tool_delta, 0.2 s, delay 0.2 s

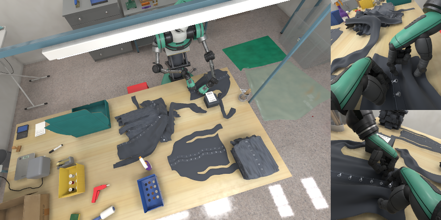R 209 1422 958, 37 93 9, 27 -1 -96, 24, tips 15 20 124, 15 74 125, 6 44 74, -10 40 66, -21 39 60. L 245 1435 913, -25 92 30, 75 -2 67, 0, tips 21 -44 80, 17 -49 125, 6 -43 75, -10 -40 66, -22 -39 60. Base. Camera 1450, -7 90 44, 100 8 0

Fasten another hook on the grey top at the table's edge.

R495502512500500500501t500500500i500500500m500500500r500501500l500500500 L499500504500500500500t500500501i498488502m500500501r500500501l500500500
